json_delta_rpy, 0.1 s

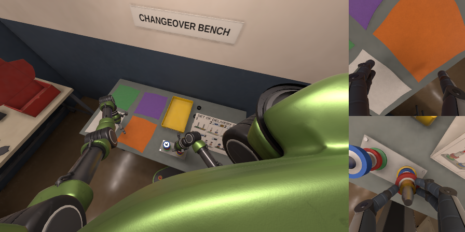R 249 -135 102, 1 -2 -100, -10 -99 2, 34, tips 0 -26 145, 12 25 147, -12 26 146. L 599 220 124, 0 0 -100, -100 0 0, 126, tips 0 75 145, 12 -74 147, -12 -74 147. Base. Head -22 62. Camera 93 -24 982, 43 -17 -88, -37 -93 0

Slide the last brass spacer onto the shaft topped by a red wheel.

{"right": {"grip": 0.45, "middle": {"middle_x": 0.0, "middle_y": 2.1, "middle_z": -0.1}}}
